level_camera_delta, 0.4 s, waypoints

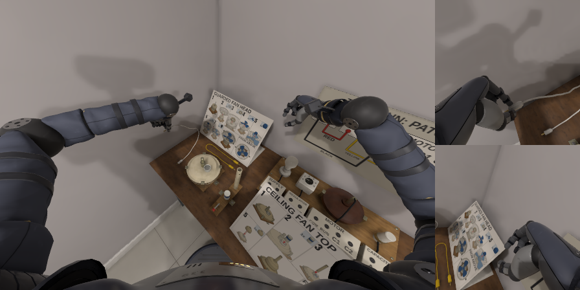R 251 340 411, -26 92 30, 0 -31 95, 14, tips 15 26 124, 15 67 125, 6 44 74, -10 40 66, -22 39 59. L -238 467 494, -4 100 5, 74 6 -67, 0, tips 17 -37 124, 18 -58 127, 7 -45 63, -10 -43 55, -22 -42 51. Base. Head 0 50. Camera 734, 0 77 64, 100 0 0

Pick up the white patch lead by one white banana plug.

R500500500500500500499t500500500i499500499m500499500r500500500l500500500 L532381494514517505499t503483493i501519493m500500500r500500500l500500500 B500500500 E500500
